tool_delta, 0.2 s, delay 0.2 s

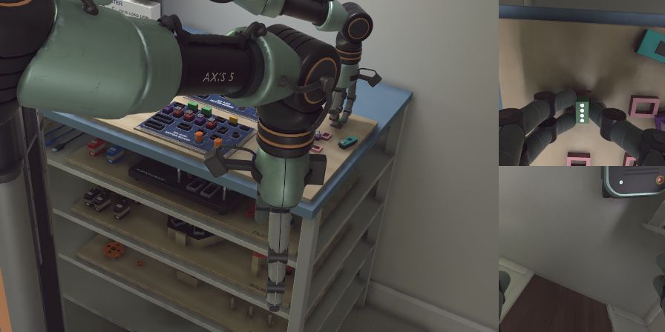R 60 516 601, 0 100 0, 0 0 100, 126, tips 0 -75 146, 12 74 147, -12 74 147. L 256 766 1378, 0 100 0, -50 0 -87, 9, tips 0 14 146, 12 -13 147, -12 -12 147. Base. Camera 1584, 4 55 83, 100 -6 0

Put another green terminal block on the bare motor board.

R500500500 L500500488500500499491t500477487i500519491m500519491 B500500500
